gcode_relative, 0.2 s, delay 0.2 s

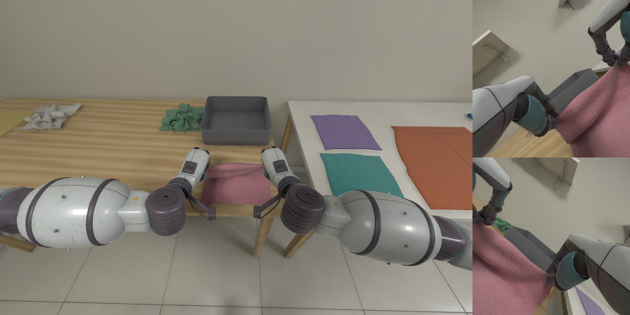R 611 -110 901, 59 -1 -80, 79 17 58, 0, tips 20 48 154, 25 67 155, 6 66 155. L 608 114 900, 59 0 -80, -79 17 -58, 0, tips 21 -46 153, 31 -64 155, 5 -61 153. Base. Head 0 49. Camera 212 0 1395, 66 0 -75, 0 -100 0

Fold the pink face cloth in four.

T1 G91 G1 X15.8 Y0.2 Z-3.0 A0.0 B2.3 C0.0 S0.0
T2 G91 G1 X15.8 Y0.1 Z-3.3 A0.0 B2.3 C0.0 S0.0
